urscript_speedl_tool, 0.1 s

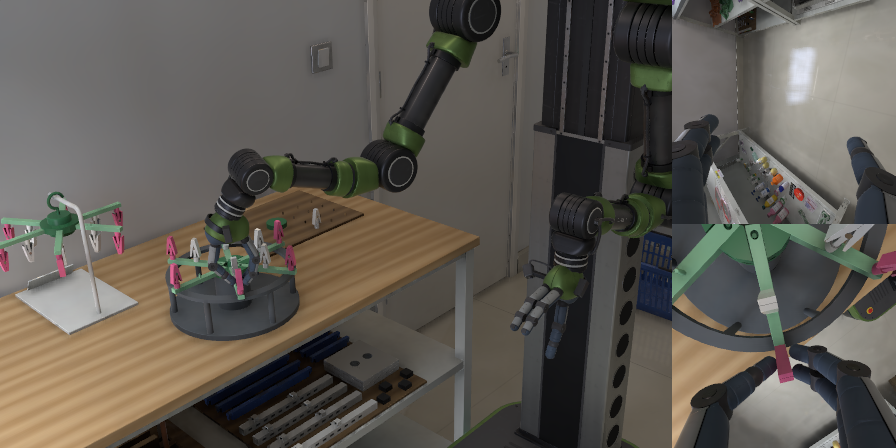R -245 807 1548, 11 99 -1, 98 -11 15, 13, tips 0 -15 145, 12 14 146, -12 15 146. L 326 831 1300, -50 71 -50, 51 71 49, 126, tips 0 75 145, 12 -74 147, -12 -74 147. Base. Camera 955, -2 41 91, 100 5 0

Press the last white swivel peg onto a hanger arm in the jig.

speedl(in_tool([0.082, 0.051, -0.126, 0.01, -0.02, 0.18]), a=5) # right
rq_move(221) # right
set_thumb([0.000, 0.000, 0.000]) # right
set_index([0.000, 0.013, 0.000]) # right
set_middle([0.000, 0.000, 0.000]) # right
speedl(in_tool([0.000, 0.000, 0.000, 0.00, 0.00, 0.00]), a=5) # left
rq_move(0) # left
set_thumb([0.000, 0.000, 0.000]) # left
set_index([0.000, 0.000, 0.000]) # left
set_middle([0.000, 0.000, 0.000]) # left
set_base([0.000, 0.000, 0.00])
